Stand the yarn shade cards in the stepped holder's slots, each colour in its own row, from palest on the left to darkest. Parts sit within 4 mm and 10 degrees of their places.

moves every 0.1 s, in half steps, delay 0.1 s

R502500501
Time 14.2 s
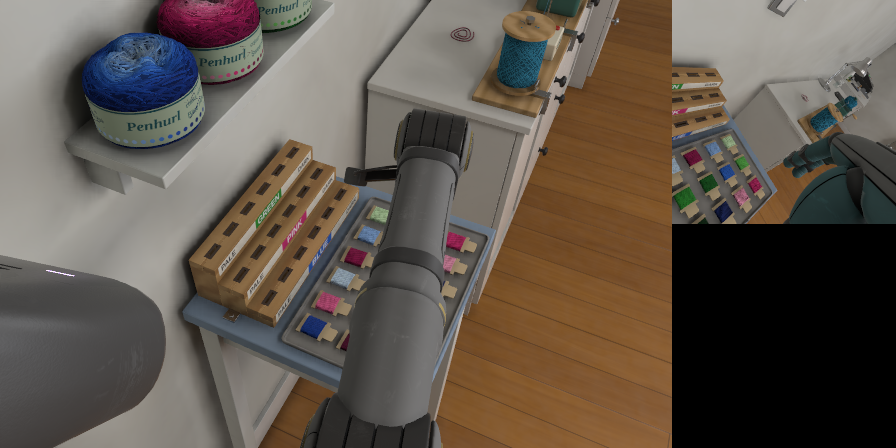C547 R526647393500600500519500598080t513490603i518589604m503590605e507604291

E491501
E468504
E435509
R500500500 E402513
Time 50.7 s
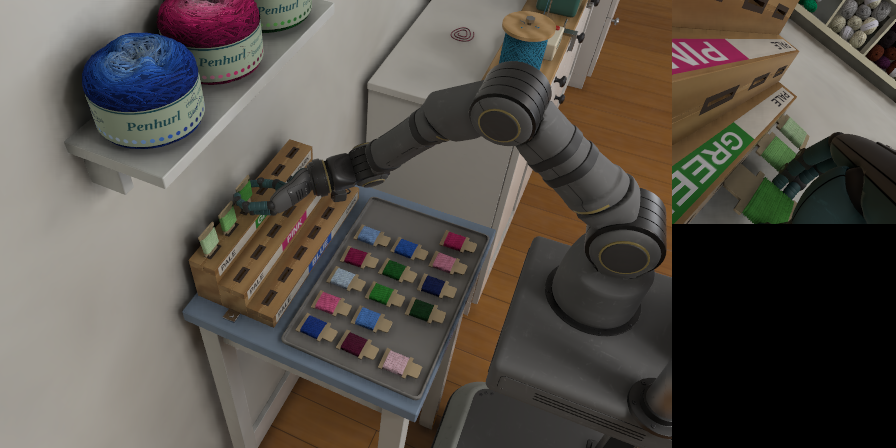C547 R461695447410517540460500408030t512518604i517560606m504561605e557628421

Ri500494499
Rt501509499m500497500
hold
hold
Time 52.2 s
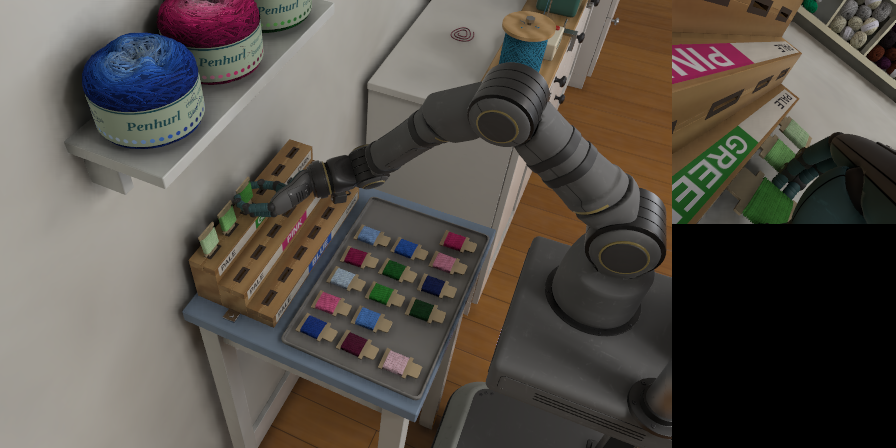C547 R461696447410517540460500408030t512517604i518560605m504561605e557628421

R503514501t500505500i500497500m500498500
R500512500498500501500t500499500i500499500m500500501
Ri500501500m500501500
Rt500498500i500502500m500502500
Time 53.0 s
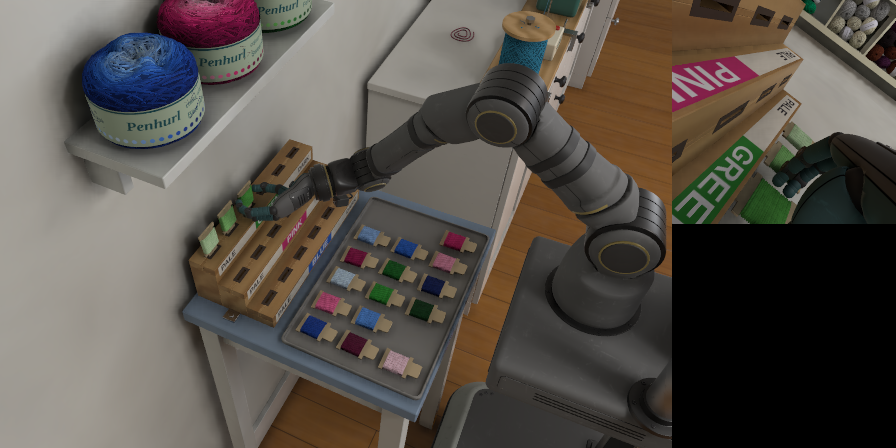C547 R463698446411522539460499408038t512513604i518564606m504565606e557627421

R555490476483496461500t501498500i500503500m500503500
R565494473481496458500
R569498471480494456500
R570504470480494456500
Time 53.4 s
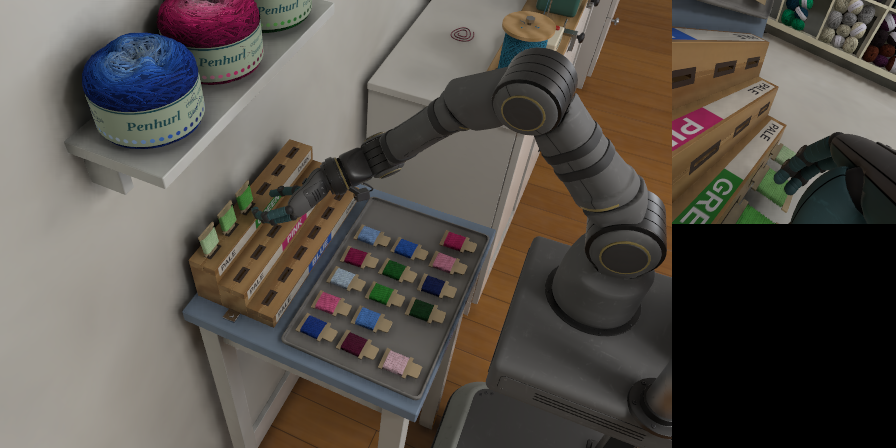C547 R473698441417545534461498408043t513512604i518567606m504567606e565619418

R569508468480492456500
R569512468482492455500
R567516468482494455500
R567518468482496455500
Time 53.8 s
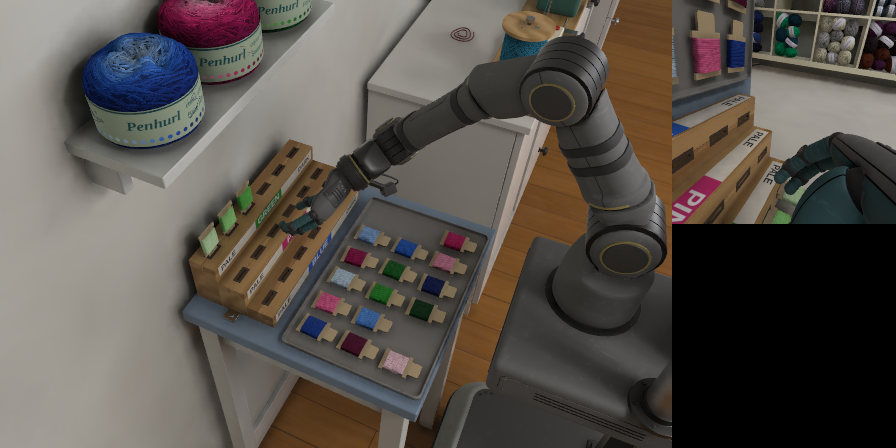C547 R485700435430568524465497406043t513512604i518567606m504567606e571614415

R564520467482498455500
R565522469481498453500
R562524468481500453500
R562526468481502453500
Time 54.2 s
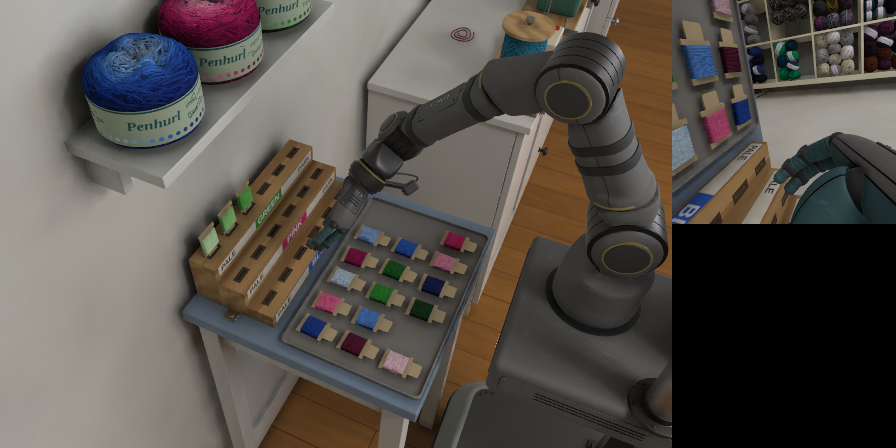C547 R495704430447583517465497406043t513512604i518567606m504567606e574613414

R560528469482504455500
R560532469482506455500
R559534470482506455500
R558536468480506456500
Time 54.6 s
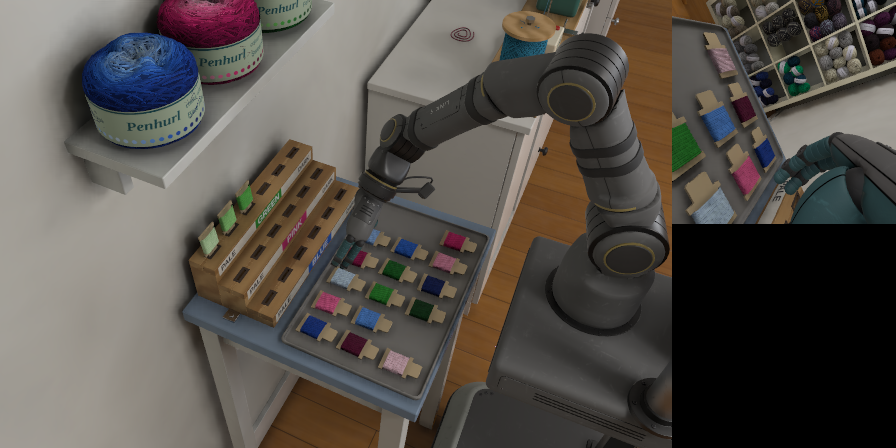C547 R507710424474596507461496408043t513512604i518567606m504567606e574613412

R555538472480504456500
R553544473480504456500
R545544478482502460500
R532540484483502466500
